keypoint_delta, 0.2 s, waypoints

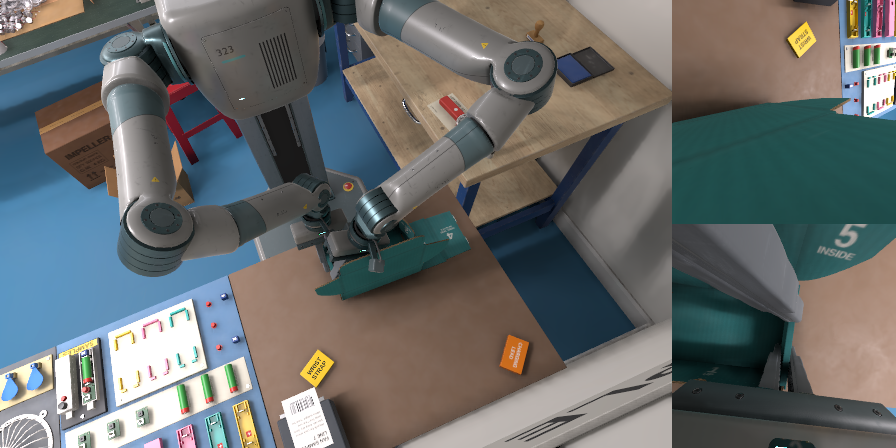R -135 981 397, 4 97 -26, -94 -5 -33, 11. L -110 910 343, -42 90 -14, -84 -45 -30, 0. Base. Camera 999, -11 88 46, 99 12 0

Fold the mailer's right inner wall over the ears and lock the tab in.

R502503500492500498501499501 L499495501503501499503501499 B500500500
